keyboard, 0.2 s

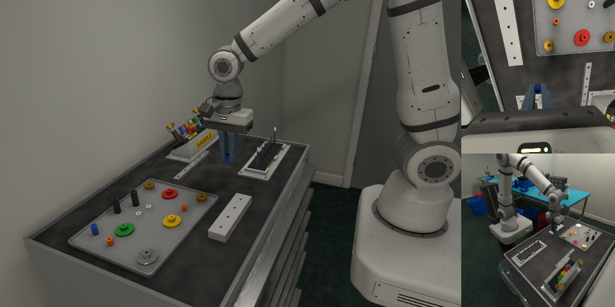R -13 358 692, -1 100 0, -91 0 42, 11. Base. Camera 457, -1 46 89, 100 2 0

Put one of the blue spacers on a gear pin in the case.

> d25 r8 w38 x11
